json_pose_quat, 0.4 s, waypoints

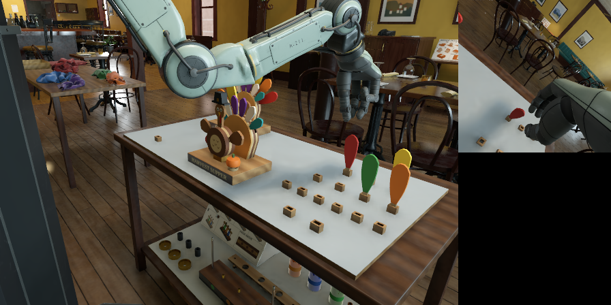R 676 264 213, 6 -7 -100, 74 67 -1, 24, tips 20 34 149, 30 78 150, 9 78 150, -13 48 80. Base. Camera 370 -538 420, -2 93 -38, 100 2 1
{"arm": {"position": [0.676, 0.264, 0.213], "rotation": [0.042, 0.404, 0.914, -0.022], "gripper": 0.024, "thumb": [0.020, 0.034, 0.149], "index": [0.030, 0.078, 0.150], "middle": [0.009, 0.078, 0.150], "ring": [-0.013, 0.048, 0.080]}, "base": [0.000, 0.000, 0.000]}

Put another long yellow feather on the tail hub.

{"arm": {"position": [0.790, 0.200, 0.165], "rotation": [0.002, 0.407, 0.914, 0.000], "gripper": 0.025, "ring": [-0.013, 0.049, 0.079]}}
